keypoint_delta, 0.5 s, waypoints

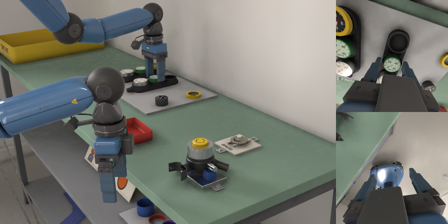R -135 519 875, 0 100 0, -11 0 -99, 94. L -66 516 1617, 0 100 0, 59 0 -81, 60. Base. Camera 564, -2 38 93, 100 4 0

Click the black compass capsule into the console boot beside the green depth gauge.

R500500500 L505480463510501508490501491 B500500500
